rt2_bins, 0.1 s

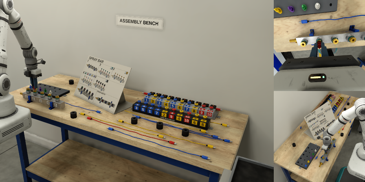R 409 135 111, -1 0 -100, -2 -100 0, 12. Base. Camera -716 -1198 741, 82 43 -38, 47 -88 1

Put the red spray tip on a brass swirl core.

0 128 129 127 128 128 128 236 128 128 128
